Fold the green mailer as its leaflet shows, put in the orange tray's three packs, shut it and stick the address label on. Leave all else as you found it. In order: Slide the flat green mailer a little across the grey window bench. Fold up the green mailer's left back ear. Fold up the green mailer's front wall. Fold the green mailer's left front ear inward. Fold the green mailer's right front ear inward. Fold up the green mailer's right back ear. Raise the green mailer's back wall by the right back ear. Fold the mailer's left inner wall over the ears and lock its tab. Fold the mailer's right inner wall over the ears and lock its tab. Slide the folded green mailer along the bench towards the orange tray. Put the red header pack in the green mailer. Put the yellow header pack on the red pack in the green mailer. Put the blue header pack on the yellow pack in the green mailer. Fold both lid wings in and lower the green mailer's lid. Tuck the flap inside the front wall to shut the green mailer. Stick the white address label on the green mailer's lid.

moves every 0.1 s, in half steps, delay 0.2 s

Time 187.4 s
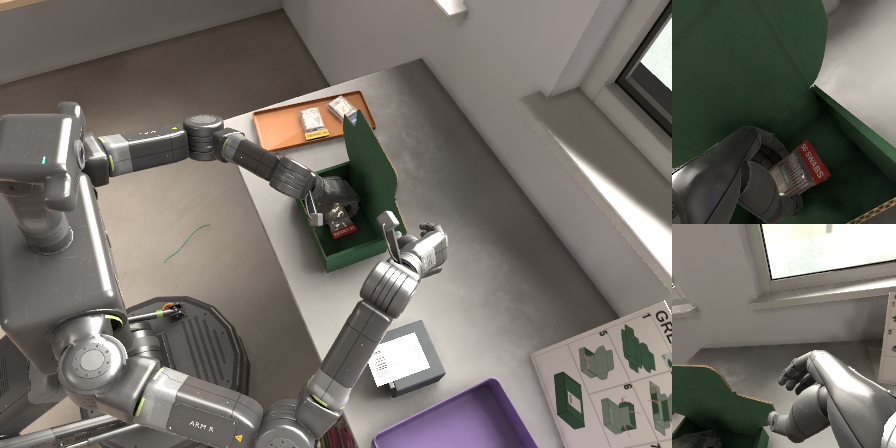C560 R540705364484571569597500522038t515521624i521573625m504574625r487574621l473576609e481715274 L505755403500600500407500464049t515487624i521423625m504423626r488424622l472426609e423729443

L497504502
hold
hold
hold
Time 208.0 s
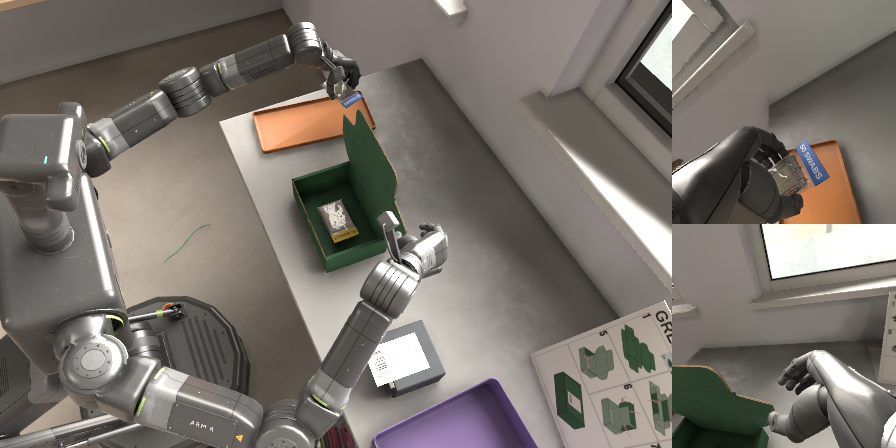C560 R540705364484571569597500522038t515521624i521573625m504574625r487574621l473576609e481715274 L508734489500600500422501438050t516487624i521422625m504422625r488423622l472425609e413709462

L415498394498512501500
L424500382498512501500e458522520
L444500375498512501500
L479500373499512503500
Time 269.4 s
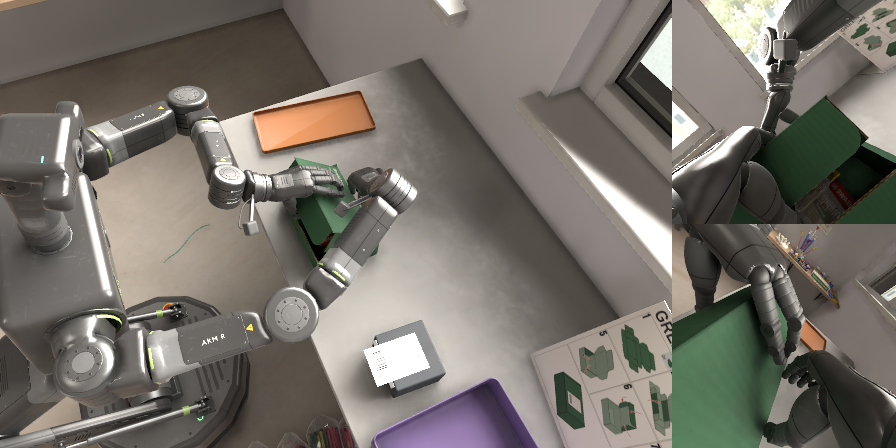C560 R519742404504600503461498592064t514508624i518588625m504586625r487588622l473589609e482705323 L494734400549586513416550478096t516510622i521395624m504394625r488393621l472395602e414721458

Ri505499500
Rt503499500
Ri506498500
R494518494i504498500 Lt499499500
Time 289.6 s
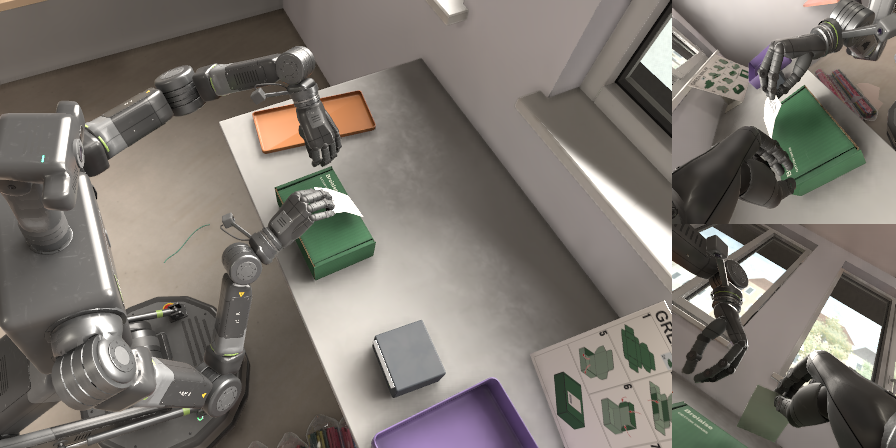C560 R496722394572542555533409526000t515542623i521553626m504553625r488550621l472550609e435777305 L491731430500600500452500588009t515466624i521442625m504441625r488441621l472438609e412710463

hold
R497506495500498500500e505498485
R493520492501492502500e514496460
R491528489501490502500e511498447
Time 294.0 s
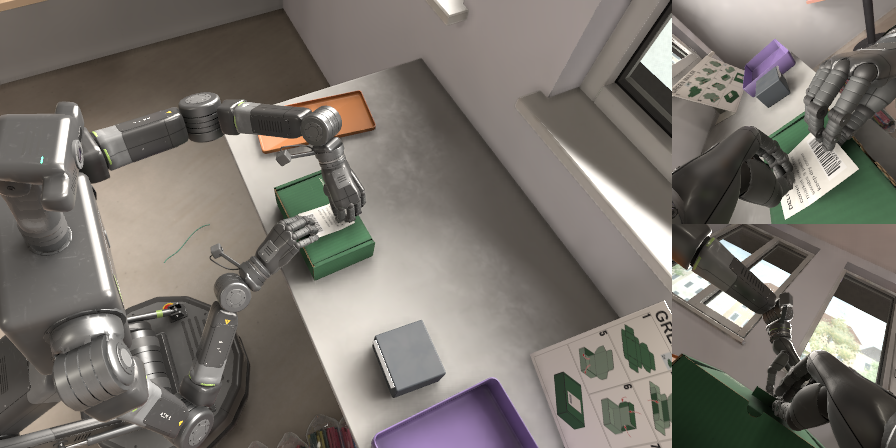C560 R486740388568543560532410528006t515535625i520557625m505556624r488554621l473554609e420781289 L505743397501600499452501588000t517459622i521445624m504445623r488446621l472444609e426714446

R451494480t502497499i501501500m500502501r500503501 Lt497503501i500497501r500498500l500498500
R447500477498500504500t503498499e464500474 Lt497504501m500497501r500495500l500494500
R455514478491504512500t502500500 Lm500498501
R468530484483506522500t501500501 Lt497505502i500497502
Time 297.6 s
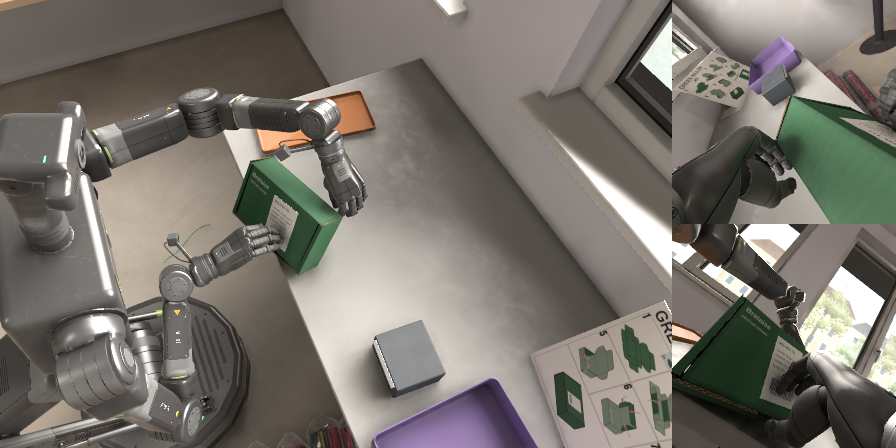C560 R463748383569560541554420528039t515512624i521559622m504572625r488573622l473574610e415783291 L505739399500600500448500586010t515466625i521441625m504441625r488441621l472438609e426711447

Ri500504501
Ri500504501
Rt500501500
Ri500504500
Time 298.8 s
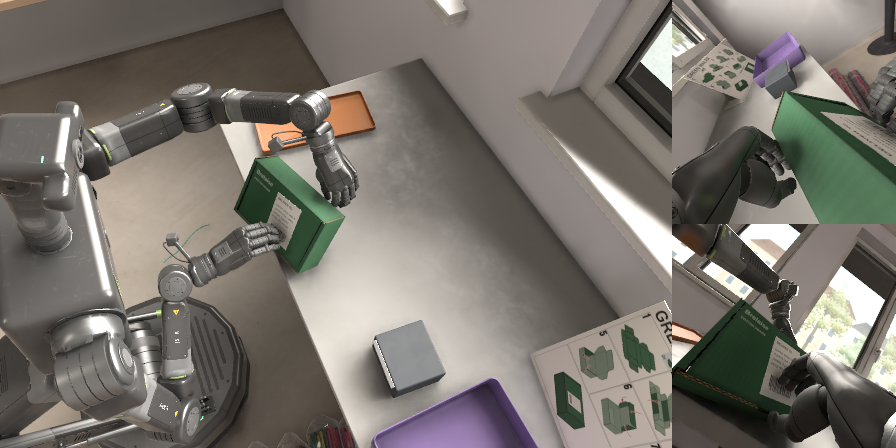C560 R463748383568561541554420528037t515521625i521574625m503573625r488573622l473575610e414782291 L500739406497600497440500580010t515466625i521441625m504441625r488441621l472438609e420713454

L465504520497486506500
L467504515499494503500
R502498499499500503500 L477504511
R504494502494500506500 L494508510
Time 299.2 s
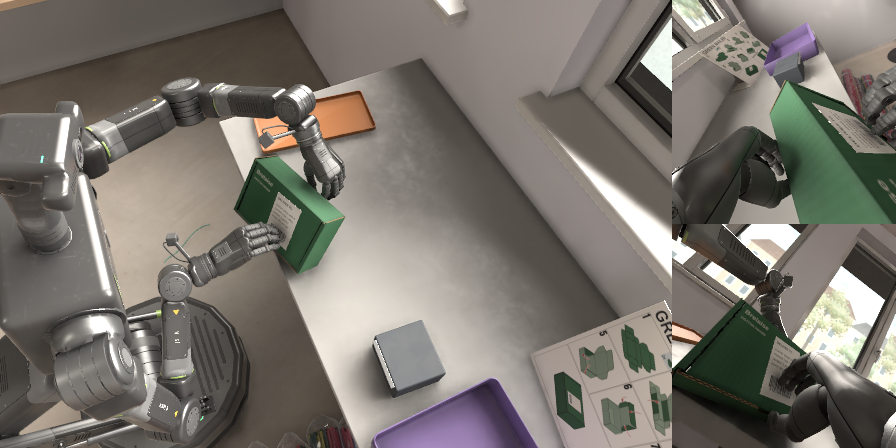C560 R463748383568561541554420528037t515521625i521573625m503573625r488573622l473575610e414782291 L493741411491599491428500570010t515466625i521441625m504441625r488441621l472438609e413716461

R506490506492500509500 L507512512
R508490507490500510500 L514516513
R508490507488500511500 L515518514
R506490506488500511500 L514518513
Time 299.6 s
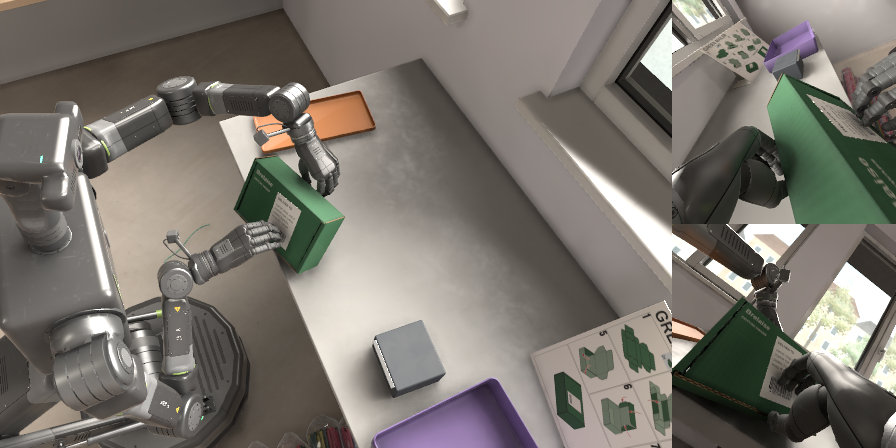C560 R464747384566564539557424531036t515521625i521572625m503573625r488573622l473575610e415783294 L491743414490599491428500569010t515466625i521441625m504441625r488441621l472438609e410717462

R506490506488500511500e521494544 L511518512
R506490506490500510500e529490538 L510518510
R506490506492500509500e532490532 L509516508
R505494504492500507500e530490524 L507512505
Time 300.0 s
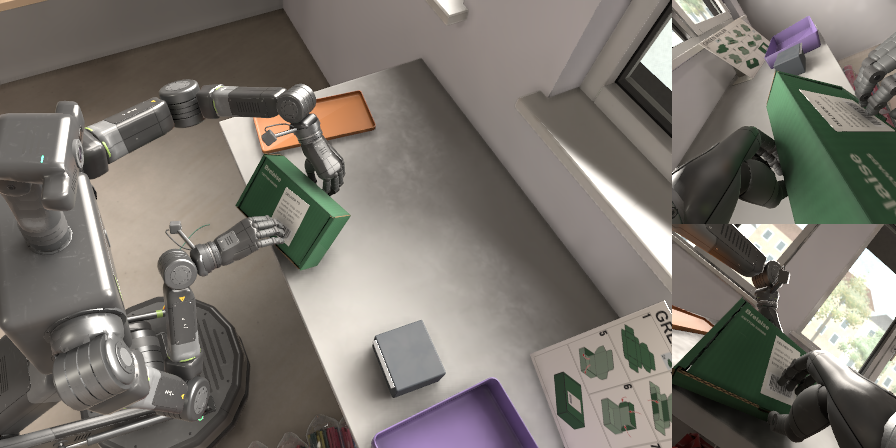C560 R465746385560573533563431537036t515521625i521572625m503573625r488573622l473575610e418782303 L494747417490599491428499569010t515466625i521441625m504441625r488441621l472438609e411719461

R503496501 L504506502500500500500
R500496500498500501500
hold
Li499500500
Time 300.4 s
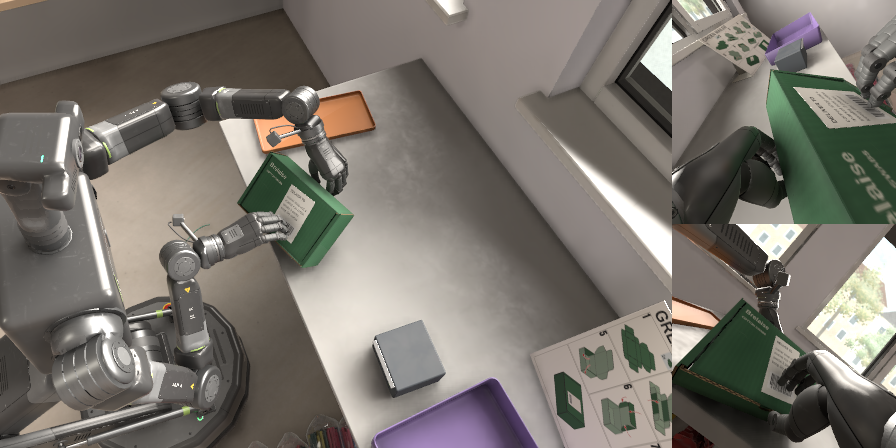C560 R466745386556577529566437540036t515521625i521572625m503573625r488573622l473575610e424780308 L496750419490599491428499569010t515466625i521441625m504441625r488441621l472438609e412720460

hold
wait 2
R498500497 L498498497
R497500495 Li501500500
Re507498496
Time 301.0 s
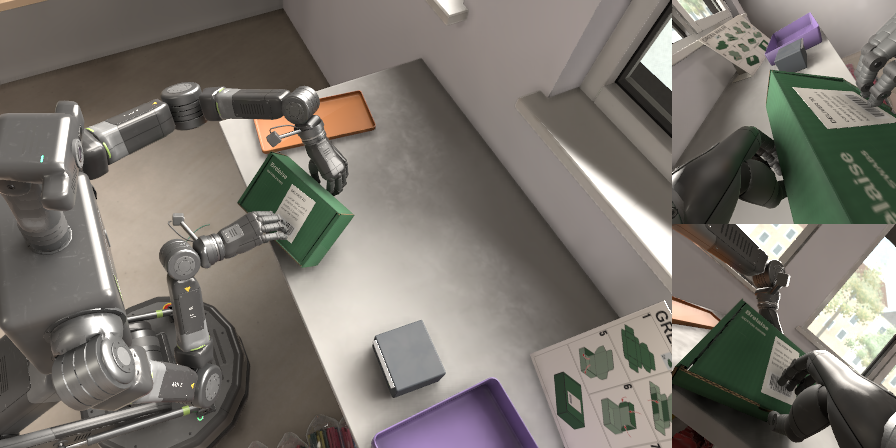C560 R466744386556577529566437540036t515521625i521572625m503573625r488573622l473575610e424780309 L496750419490599491428500569010t515466625i520441625m504441625r488441621l472438609e412720460

hold
hold
hold
R488498495503500498500
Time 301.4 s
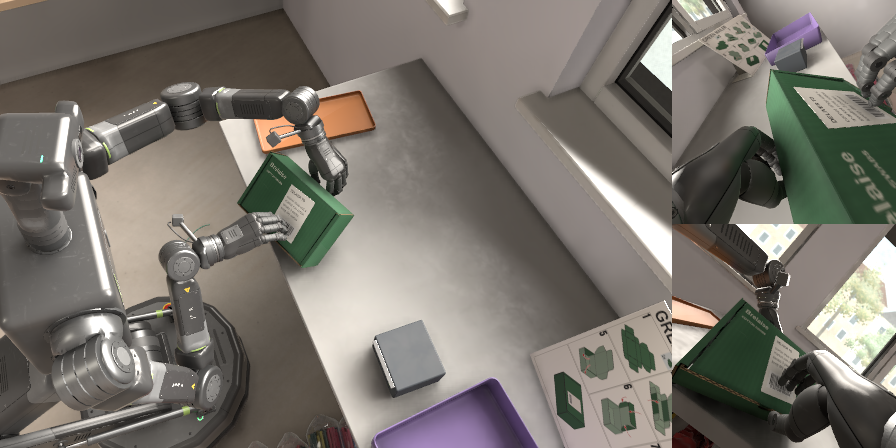C560 R466745386556577529566437540036t515521625i521572625m503573625r488573622l473575610e425780308 L495750419490599491428500569010t515466625i521441625m504441625r488441621l472438609e412720460

R477496492506498494500
R475498501509498488500 L499500498
R482502513512496484500 L502502499
R488506519513496483500 L504508502
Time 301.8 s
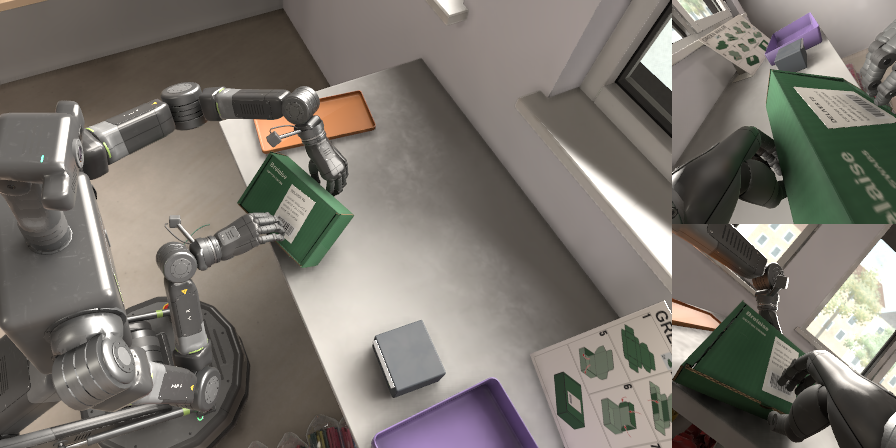C560 R464744386558576531565435539036t515521625i521572625m503573625r488573622l473575610e423781306 L496750419490599490428500569010t515466625i521441625m504441625r488441621l472438609e412720460

R491504521514496485500 L506514506
R493504520513496486500 L508518507
R495502519509498488500 L508518507
R500502516507498492500 L508520507e502502496
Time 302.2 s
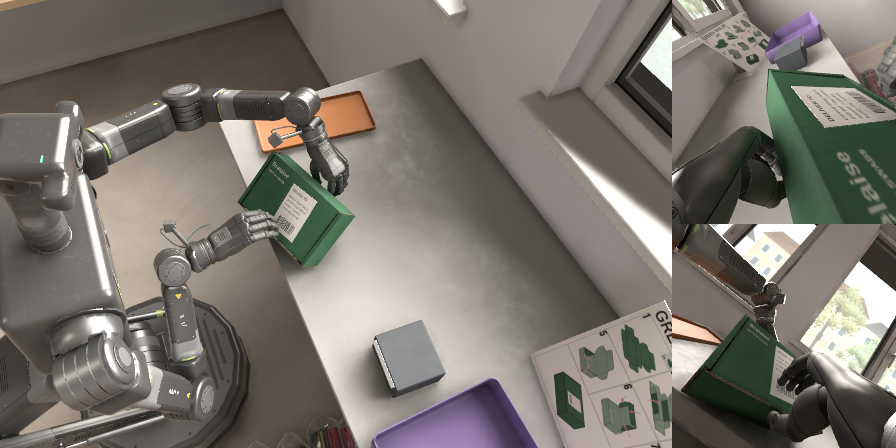C560 R461745390565566538556425535036t515521625i521572625m503573625r488573622l473575610e421781301 L496752420490599490428499569010t515466625i521441625m504441625r488441621l472438609e412721460

R505500513 L507524508i500500501
R508498509 L507522508
R507498508502500499500 L506520506
R508500507 L506510506
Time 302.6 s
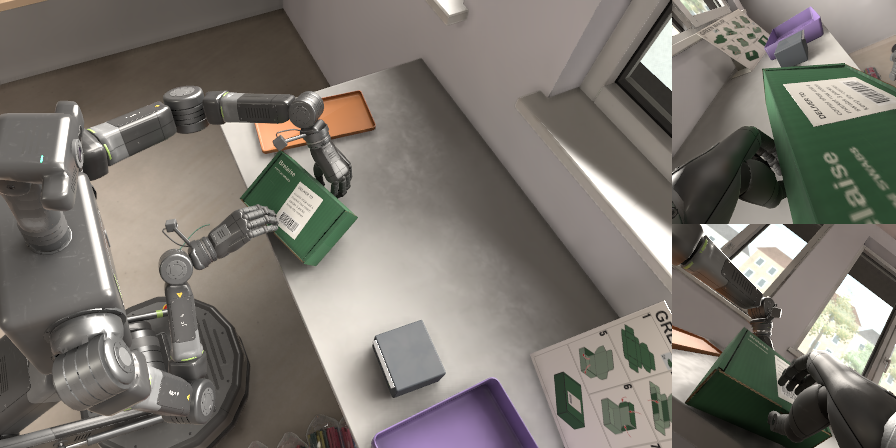C560 R462746394568560542550420532036t515521625i521572625m503573625r488573622l473575610e422781300 L498757422490599490428500569010t515466625i521441626m504441625r488441621l472438609e413721459

R508500507 L507502505i500500499
R508500507e515496505 L508496507i500500499
R506500506 L507496505
R506500506 L505496504
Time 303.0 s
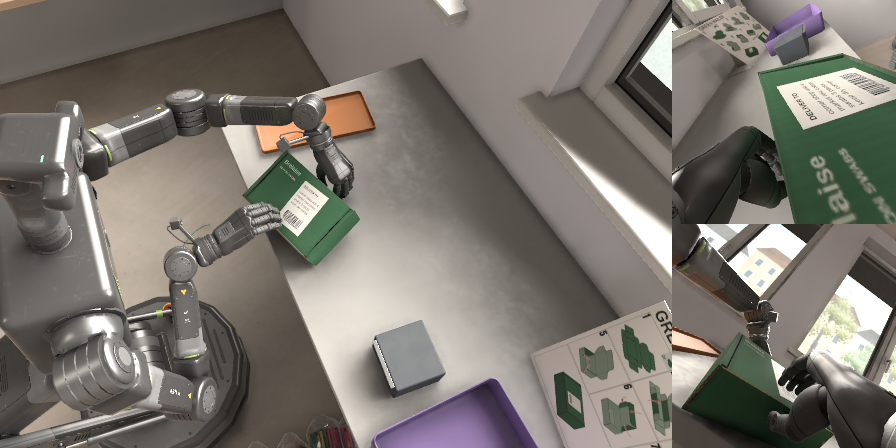C560 R464746396569559543550419531036t515521625i521572625m503573625r488573622l473575610e423781301 L500760423490599490428499569010t515466625i521441626m504441625r488441621l472438609e414722458

R506498506 L505498504
R507496505
R507496505 L501498502
R505494504
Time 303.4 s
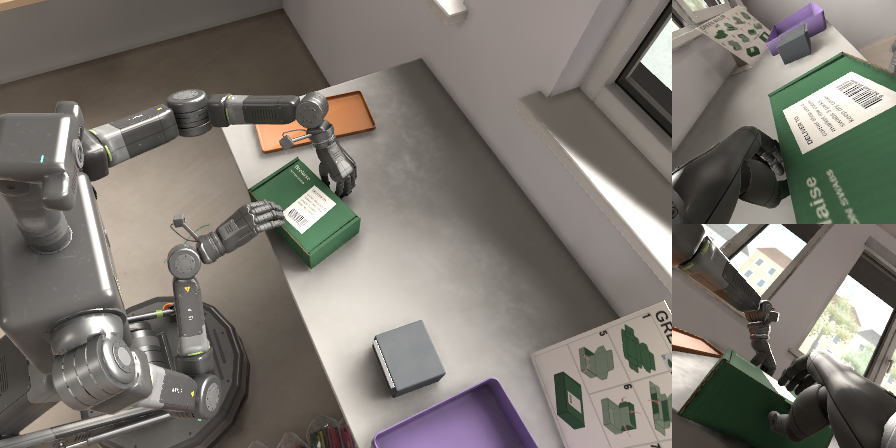C560 R465746397569559543550419531036t515521625i521572625m503573625r488573622l473575610e424781302 L502760425490599491428500569010t515466625i521441625m504441625r488441621l472438609e415722457

R505494504 L500496500
L505490504
L512480509
L510460506
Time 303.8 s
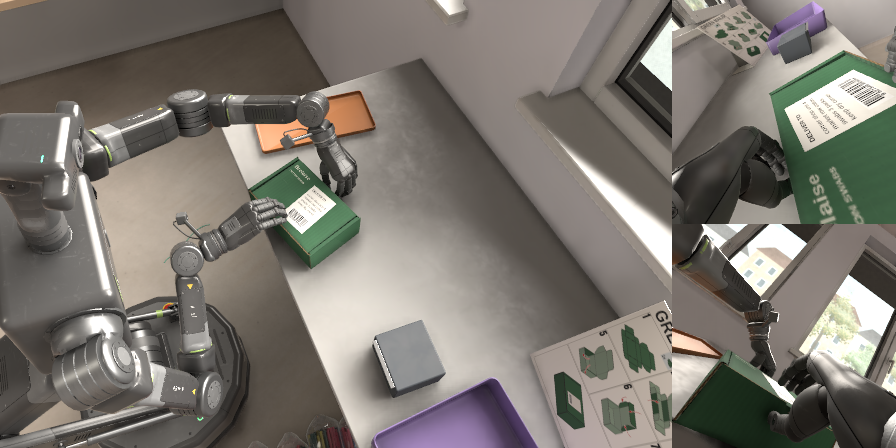C560 R467745399569559543550419531037t515521625i521572625m503573625r488573622l473575610e425780304 L502760425490599491428499569010t515466625i521441625m504441625r488441621l472438609e415722456

L503440501
L497430499
L497430499
L499436498
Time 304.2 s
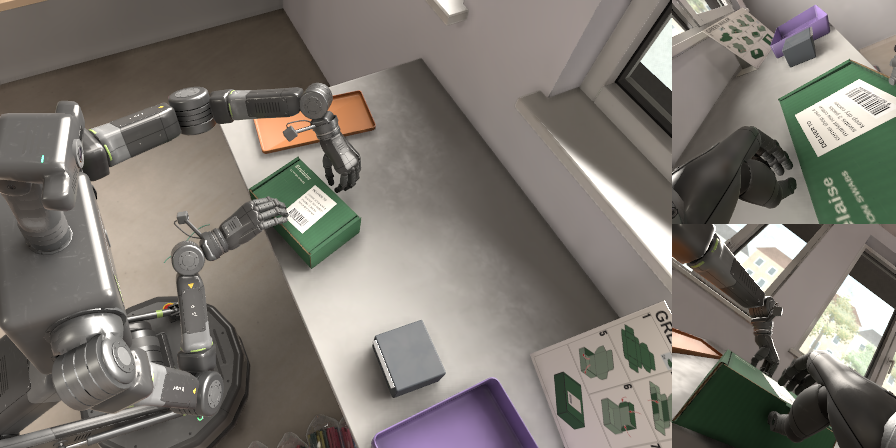C560 R467745399569559543550419531037t515521625i521572625m503573625r488573622l473575610e425780304 L504753426490599490428500569010t515466625i521441625m504441625r488441621l472438609e417718456

L499444498
L499464498
hold
hold
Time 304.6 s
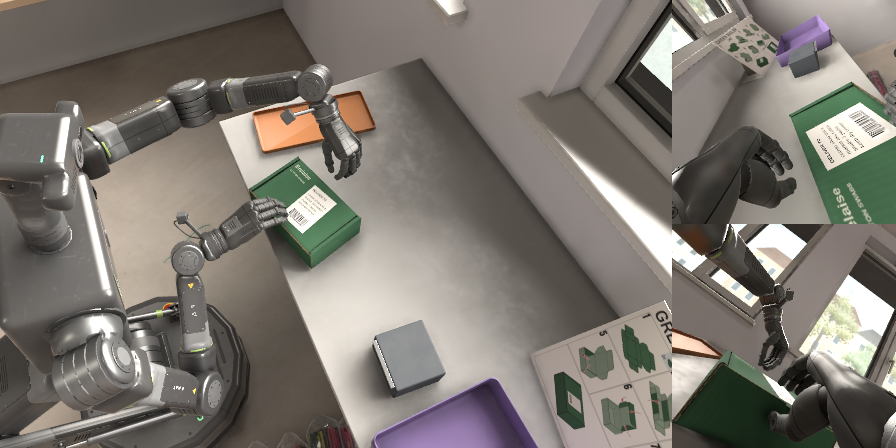C560 R467745399569559543550419531037t515521625i521572625m503573625r488573622l473575610e425780304 L504740427490599491428500569010t515466625i521441625m504441625r488441621l472438609e419712456

hold
R506498506 L497498488503500498500e498496504
R514498515 L494498478504502495500e492498507
R518498519 L492496475506502494500
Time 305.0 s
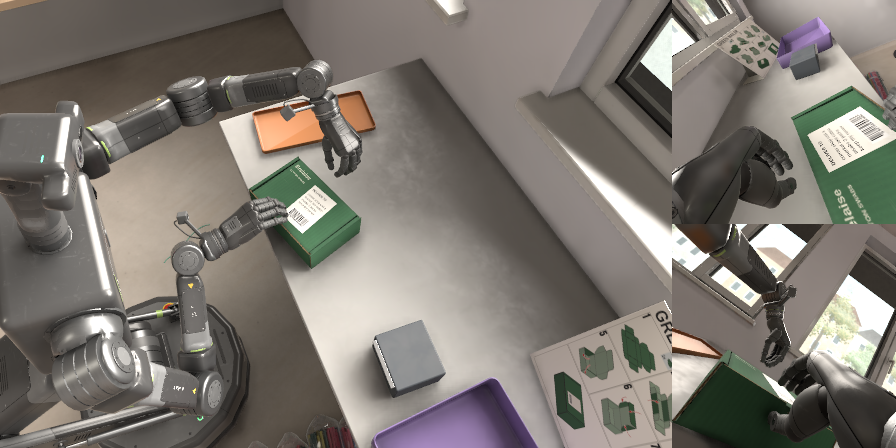C560 R467745399569559543550419531037t515521625i521572625m503573625r488573622l473575610e425780304 L504738427490599491428500569010t515466625i521441625m504441625r488441621l472438609e419711455

R517498518 L490498476504502495500
R517498518 L491498473504502495500
R516498519 L492498475506502494500
R514498515 L494498474506502494500
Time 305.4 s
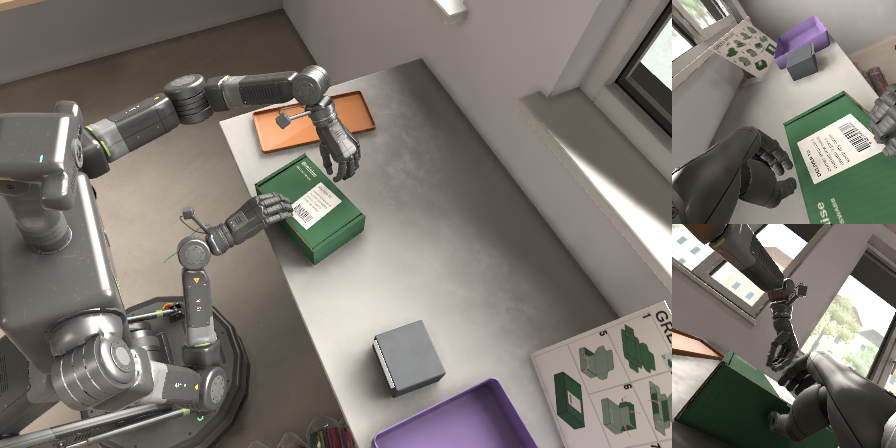C560 R470745402569559543550419531037t515521625i521572625m503573625r488573622l473575610e427779307 L503738422494600494429500570010t515466625i521441625m504441625r488441621l472438609e418711457

R506498506 L492498475506502494500
R487498486 L492498475506502494500
R472498468 L493496476504500495500
R464498458e486508469 L494496482502500496500
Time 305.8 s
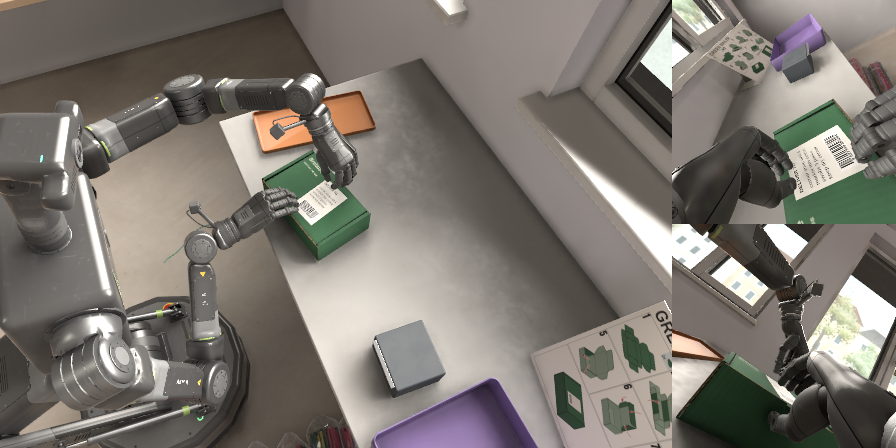C560 R473746406569559543550419531037t515521625i521572625m503573625r488573622l473575610e429779309 L501738417497600498430500571010t515466625i521441625m504441625r488441621l472438609e417712458

R465498460
R479498475
hold
hold
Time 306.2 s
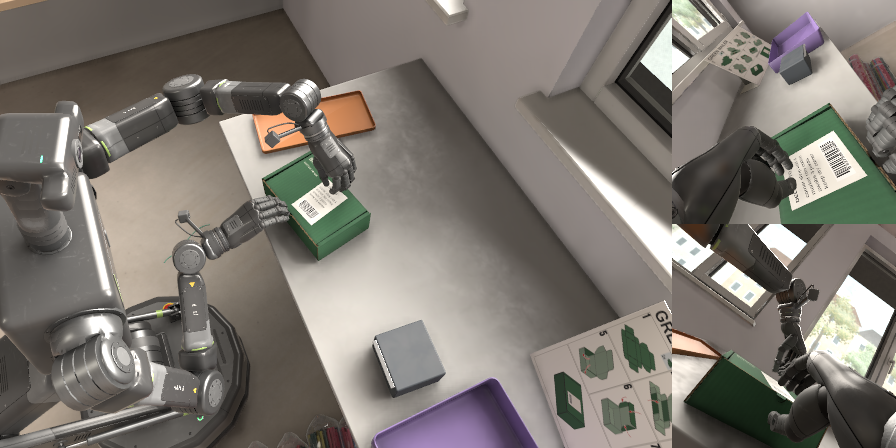C560 R467745399569559543550419531037t515521625i521572625m503573625r488573622l473575610e425780304 L501738414500600500430500571010t515466625i521441625m504441625r488441621l472438609e416712458

hold
hold
R509512483499502503500t500503500i500497500m501497500r500497500l500499500 L500510496500502500500
R519526473496502505500t500505500i500495500m501495500r500495500l500493500 L499522494500504500500
R523534473496502505500t500505500i500495500r500495500l500491500 L499524494
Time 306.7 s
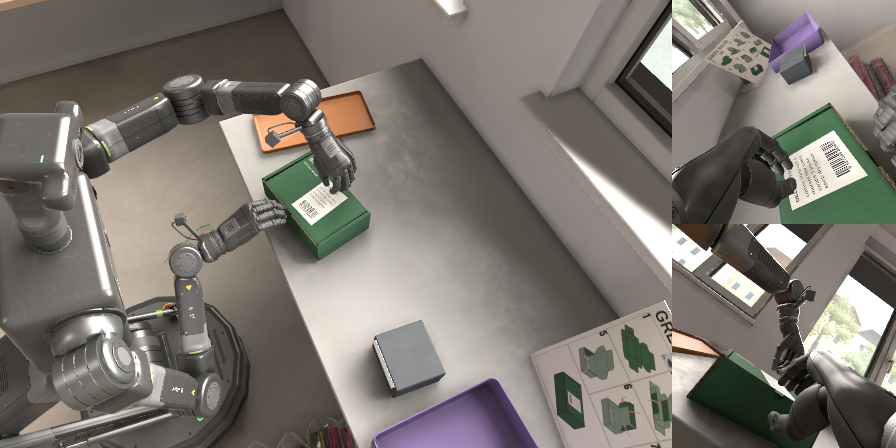C560 R466746398569559543550419531037t515521625i521572625m503573625r488573622l473575610e425780303 L501738415500600500430500571010t515466625i521441625m504441625r488441621l472438609e416712458

R524528481499502503500t500505500i500495500m500495500r500495500l500496500 L500518496
R522518494t500505500i500495500m500495500r500495500l500497499 L499518498
R518508503t500504500i500496500m500495500r500496500 L496520498
R512502505t501509498i500495499m500498500l500498500 L487522489t500499500
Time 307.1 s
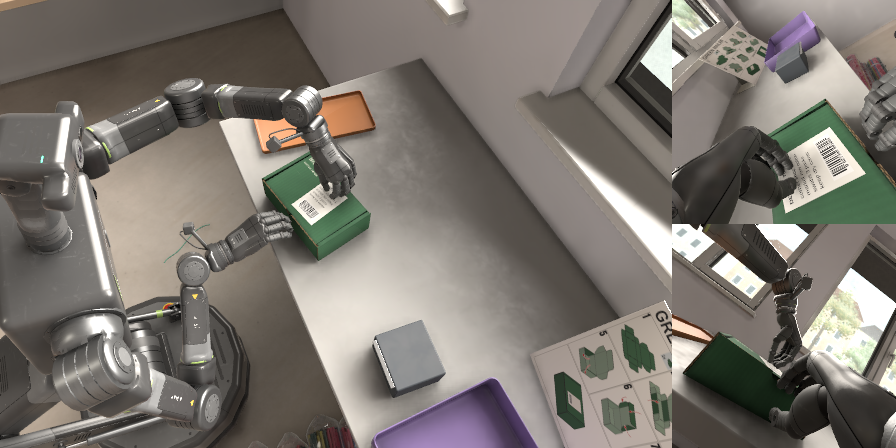C560 R471752393567562540553421532026t515526625i521567625m504568625r488568622l473567610e425781296 L501742414500600500431500573010t515466625i521441625m504441625r488441621l472438609e416715458

R506500503t500501500i500499500m500499500 L476520479
L468520472
L464520470t506501501
L464518470t508502501e483508515
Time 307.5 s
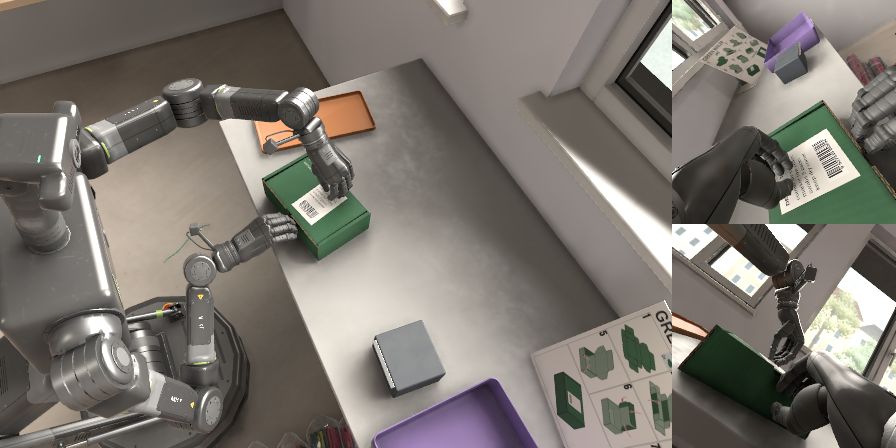C560 R473753394567562540553421532014t516534624i521562625m504564625r488564622l473566609e426780296 L499742412501600500431500572008t510464624i521441625m504441625r488441621l472438609e415715459

L464516470499502503500t510503502
L462516471t511503502
Rm499500500 L462516471t511504502
L461514469t512505502i500499501
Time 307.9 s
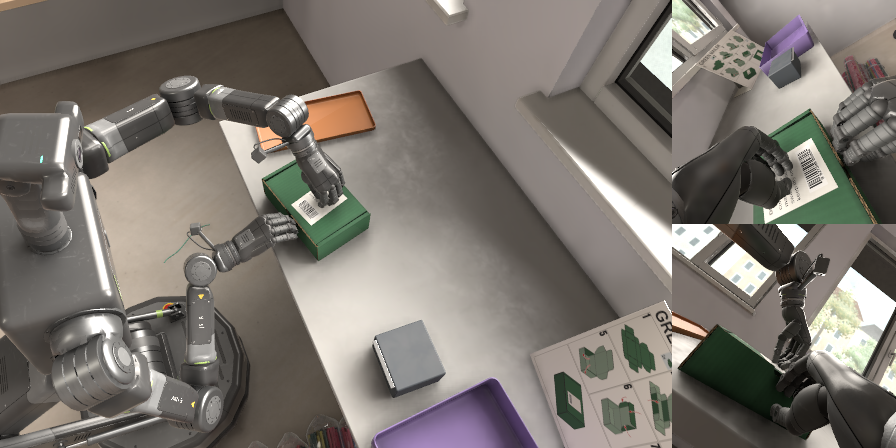C560 R473753394567562540553421532017t515531624i521563625m504563625r488564622l473566609e426780296 L493743407502600501431501573007t510463623i521442625m504441625r488441621l472438609e412716461

L465512472i500499501
L478498483t510506501
L494482497
L514474513t502504500i500498500
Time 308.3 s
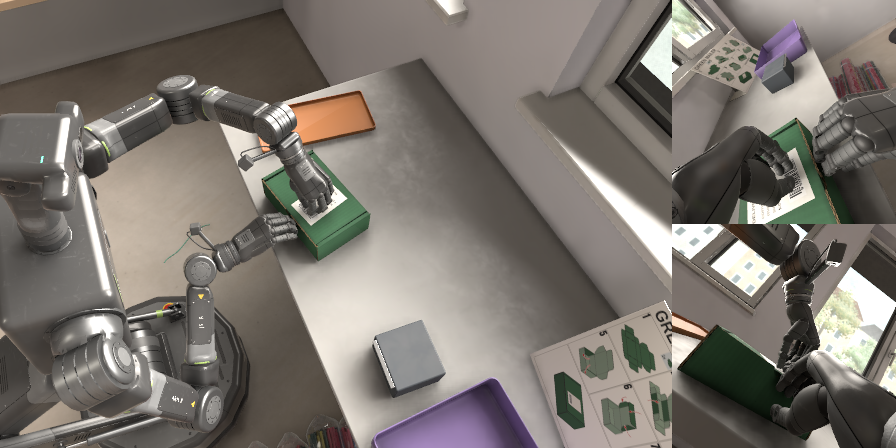C560 R473753394568562540553421532017t515530625i521563625m504563625r488564622l473566609e426780296 L487743402502600500432501573007t516463624i521442625m504441625r488441621l472438609e410717463

L532474528t495499500i500500499
Rm501500500 L544486537t493497499
L551492540t494497500
L548496539
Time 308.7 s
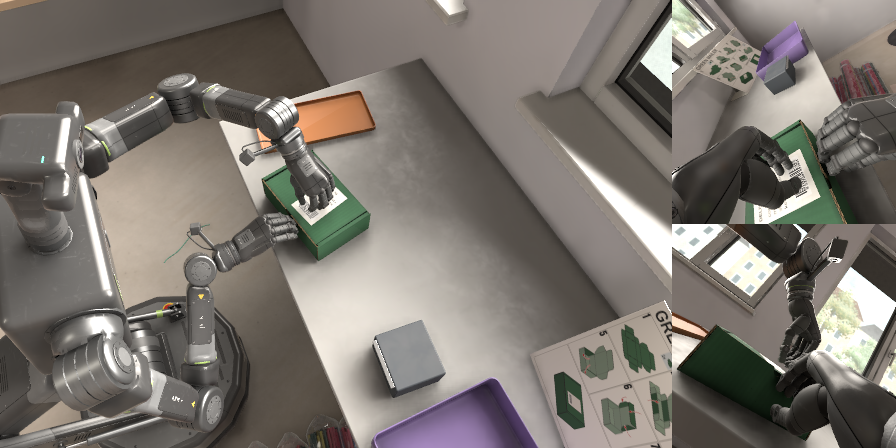C560 R473753394568562540553421532017t515530625i521563625m503563625r488564622l473566609e426780296 L489739404500600500432500573013t522468625i521440626m504441625r488441621l472438609e412715462

L541498534
L524500521t499500500
L508498507
hold
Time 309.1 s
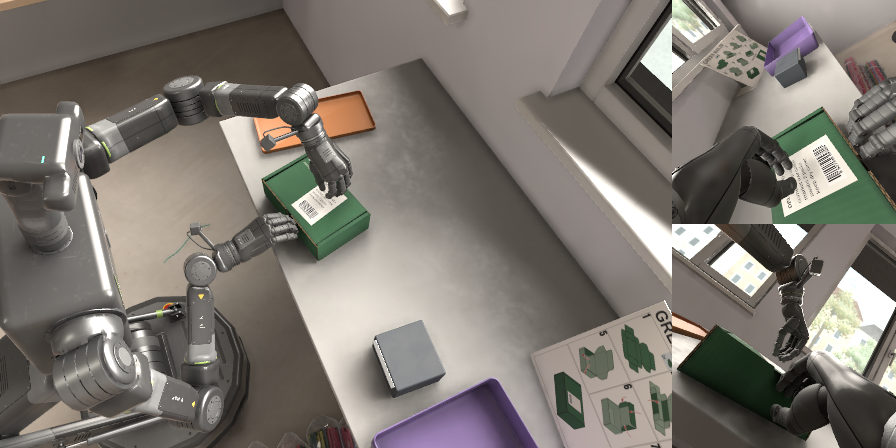C560 R473753394568562540553421532017t515530625i521563625m504563625r488564622l473566609e426780296 L499739413500600500432500573010t516466625i521441625m504441625r488441621l472438609e416713458

hold
hold
L500508500499502498500t500506499i500494500m500494500r500494500l500495500
R499498498 L501516502496506498500t500511499i500489500m500489500r500490500l500491500
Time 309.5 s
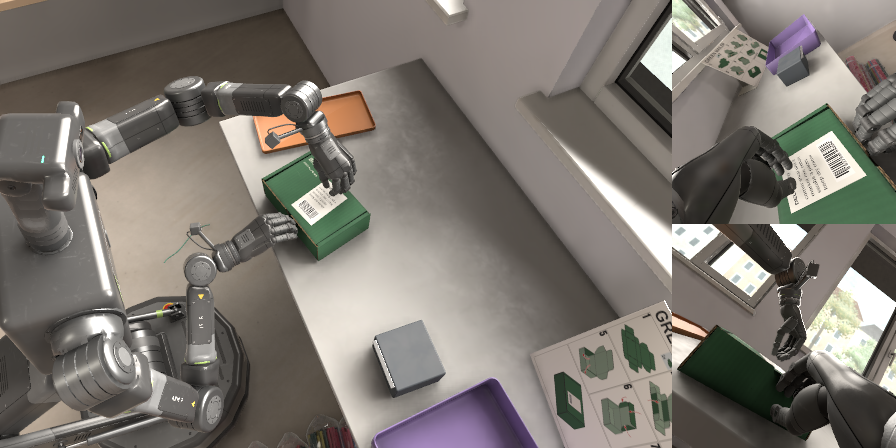C560 R473753394568562540553421532017t515530625i521563625m504563625r488564622l473566609e426780296 L501739414500600500432500573010t515466625i521441625m504441625r488441621l472438609e417713458

L499518503t500513500i500487500m500487500r500487500l500490500
L498516501499502498500l500490500
L499516498l500494500
L498518497e497504502
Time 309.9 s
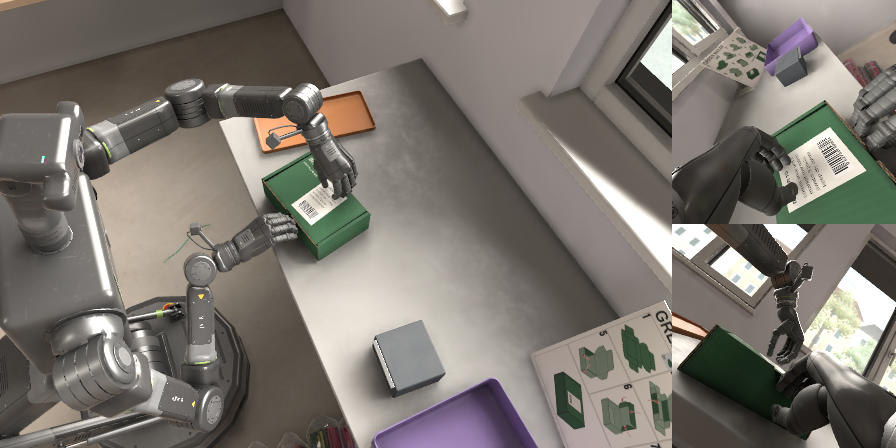C560 R473753394567562540553421532017t515530625i521563625m504563625r488564622l473566609e426780296 L501741414501600498434502575028t515475624i521431625m504431625r488432621l472430609e416715458

L490520490t500502500
L479520484
L473520477t503502501
L469518474t507503501
